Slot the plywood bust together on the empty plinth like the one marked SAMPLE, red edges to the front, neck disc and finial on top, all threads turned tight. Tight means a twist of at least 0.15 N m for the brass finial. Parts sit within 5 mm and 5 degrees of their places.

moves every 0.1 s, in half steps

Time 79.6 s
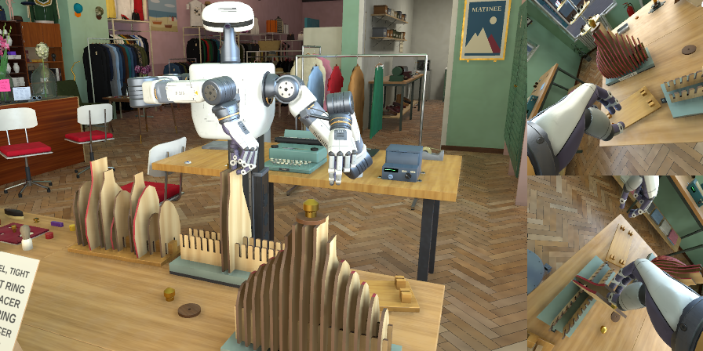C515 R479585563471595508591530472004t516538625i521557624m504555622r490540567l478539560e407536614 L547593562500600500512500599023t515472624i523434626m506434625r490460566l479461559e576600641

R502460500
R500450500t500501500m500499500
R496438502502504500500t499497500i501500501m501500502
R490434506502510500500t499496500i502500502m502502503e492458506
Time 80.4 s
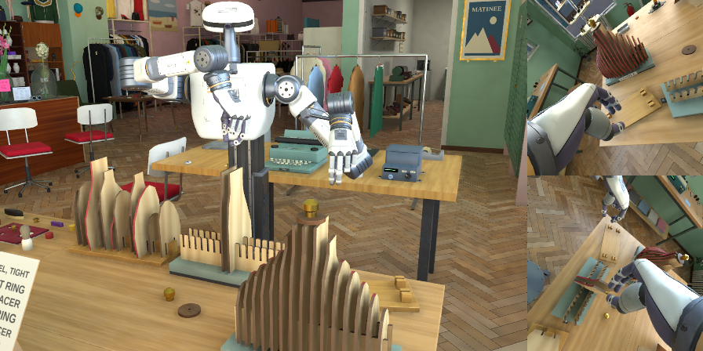C515 R473564567475596513584528453010t516534624i523559625m506559625r490540567l478539560e398521617 L547593562500600500512500599023t515472624i523434626m506434625r490460566l479461559e576600641

R427480542498560494500e403468535
R425480542498562494500e409466541
R423484542496564496500
R421486540496564496500
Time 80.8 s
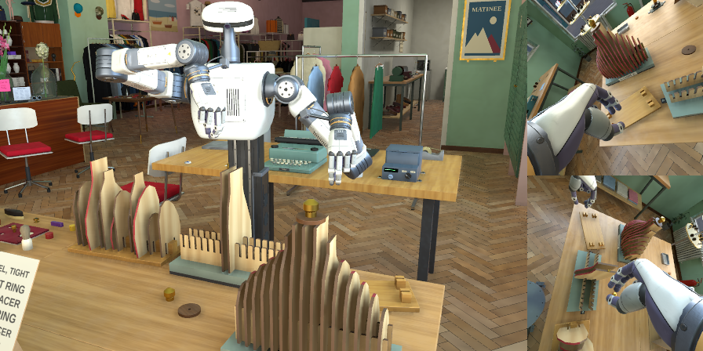C515 R459560576486597519558524422011t515534624i524560625m507560625r490540567l478539560e379515625 L547593562500600500512500599023t515472624i523434626m506434625r490460566l479461559e576600641

R417490540496564498500
R415492538496564498500
R413494537496564498500e440472556
R411494535496566498500e444474558
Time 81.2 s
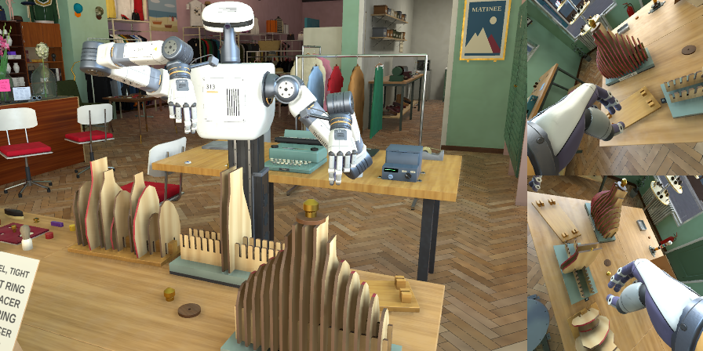C515 R442559584497598519518520404011t515534624i524560625m507560625r490540567l478539560e364510636 L547593562500600500512500599023t515472624i523434626m506434625r490460566l479461559e576600641

R411496533496564500500e452478555
R409498533494564502500
R409498533494564502500
R409498533496564502500
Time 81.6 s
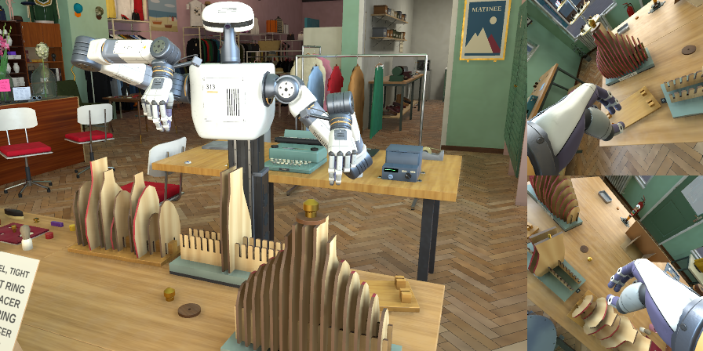C515 R424558591505599515474515405011t515534624i524560625m507560625r490540567l478539560e354507648 L547593562500600500512500599023t515472624i523434626m506434625r490460566l479461559e576600641

R411500533496564504500e469486549
R411502533496564504500e475478551
R413502535496564504500e479482547
R413504535496564504500
